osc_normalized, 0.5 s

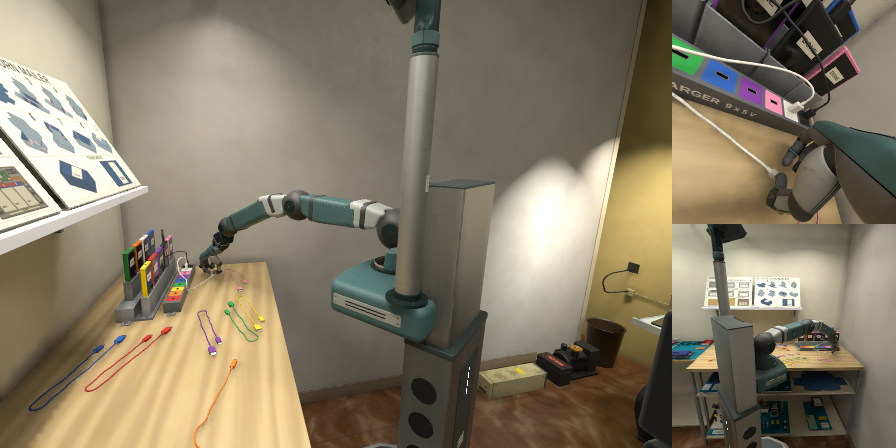R 834 95 13, -1 -15 -99, 95 30 -6, 5, tips 17 32 106, 18 61 108, 6 43 74. Base. Camera -344 781 501, 61 -77 -20, -78 -62 3

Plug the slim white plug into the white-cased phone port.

[0.013, 0.011, -0.050, 0.000, 0.000, 0.000, 0.99, 0.006, 0.003, 0.001, 0.004, -0.029, 0.002, 0.000, 0.000, 0.000, 0.000, 0.000, 0.000]
